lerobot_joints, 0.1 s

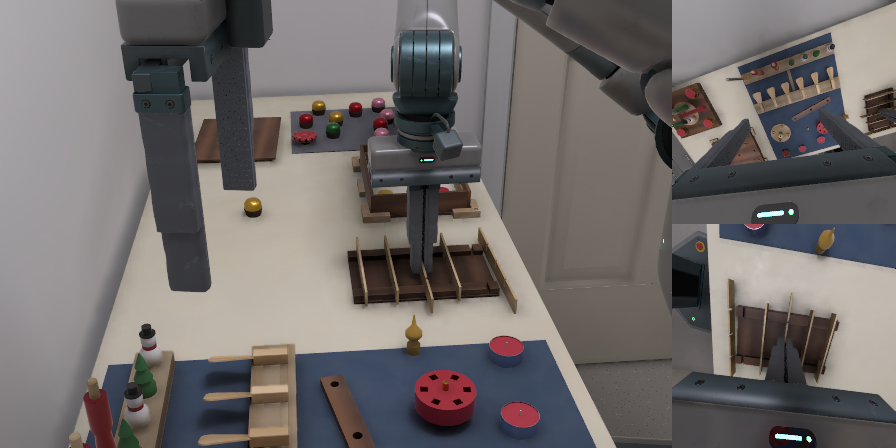R joints 125 14 -107 115 119 -71 -9, 448 15 21, 0 0 -100, 98 18 0, 2. L joints 151 36 -138 63 132 -108 13, 583 432 302, 0 0 -100, 0 -100 0, 128. Torso joints 391. Base. Camera 438 910 563, 11 -87 -48, -99 -12 -3
{"right_j1.pos": 125.2, "right_j2.pos": 13.6, "right_j3.pos": -106.8, "right_j4.pos": 114.8, "right_j5.pos": 119.4, "right_j6.pos": -70.5, "right_j7.pos": -9.2, "right_grip.pos": 1, "left_j1.pos": 150.6, "left_j2.pos": 36.4, "left_j3.pos": -138.0, "left_j4.pos": 62.9, "left_j5.pos": 131.6, "left_j6.pos": -107.6, "left_j7.pos": 12.7, "left_grip.pos": 100, "t1.pos": 391.0, "forward.pos": 0.0, "left.pos": 0.0, "turn_left.pos": 0.0}

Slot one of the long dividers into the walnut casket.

{"right_j1.pos": 125.9, "right_j2.pos": 13.8, "right_j3.pos": -105.9, "right_j4.pos": 114.2, "right_j5.pos": 120.6, "right_j6.pos": -71.6, "right_j7.pos": -9.8, "right_grip.pos": 0, "left_j1.pos": 150.7, "left_j2.pos": 36.4, "left_j3.pos": -138.0, "left_j4.pos": 62.9, "left_j5.pos": 131.6, "left_j6.pos": -107.6, "left_j7.pos": 12.7, "left_grip.pos": 100, "t1.pos": 391.0, "forward.pos": 0.0, "left.pos": -0.1, "turn_left.pos": 0.0}
